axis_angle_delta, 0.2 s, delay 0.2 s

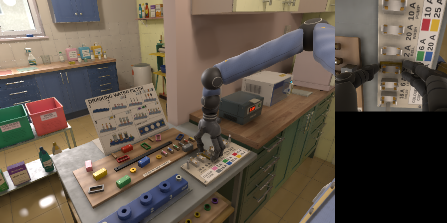R 640 -287 26, -1 0 -100, -100 -6 1, 56, tips 0 -41 177, 15 38 178, -15 38 178. Base. Camera 107 310 596, 75 -52 -41, -59 -81 -4

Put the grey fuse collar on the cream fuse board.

position: 0.8 3.2 5.1; rotation: 0.06 -0.02 1.00 3.8; gripper: 6.1; thumb: 0.0 -0.2 0.0; index: 0.0 0.3 0.0; middle: 0.0 0.3 0.0
base: 0.0 0.0 0.0
